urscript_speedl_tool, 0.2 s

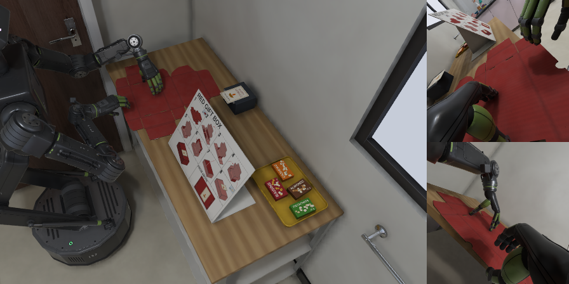R -395 1149 1073, 40 85 35, 63 -53 57, 44, tips 15 18 124, 21 77 125, 4 76 125, -12 77 122, -27 79 109. L -288 1172 1247, 2 100 -2, -59 3 81, 96, tips 15 9 124, 21 -102 126, 4 -101 125, -13 -103 122, -28 -101 104. Base. Camera 1188, 2 79 61, 100 -3 0

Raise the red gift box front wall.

speedl(in_tool([0.020, -0.041, 0.095, -0.21, 0.04, -0.02]), a=5) # right
rq_move(139) # right
set_thumb([0.000, 0.000, 0.000]) # right
set_index([0.000, 0.000, 0.000]) # right
set_middle([0.000, 0.000, 0.000]) # right
set_ring([0.000, 0.000, 0.000]) # right
set_little([0.000, 0.000, 0.000]) # right
speedl(in_tool([0.000, 0.000, 0.000, 0.00, 0.00, 0.00]), a=5) # left
rq_move(1) # left
set_thumb([0.002, -0.007, 0.001]) # left
set_index([0.000, 0.000, 0.000]) # left
set_middle([0.000, -0.005, -0.002]) # left
set_ring([0.000, 0.000, 0.000]) # left
set_little([0.000, 0.000, 0.000]) # left
set_base([0.000, 0.000, 0.00])
